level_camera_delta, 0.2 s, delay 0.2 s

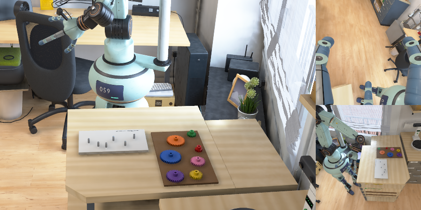R -383 698 1726, -80 53 28, 38 8 92, 142, tips 0 -82 147, 71 41 147, -71 41 147. Base. Camera 1042, 3 50 87, 100 -6 0

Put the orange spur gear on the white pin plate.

R505504494497501499489t500512500i490494500m510494500 B500500500
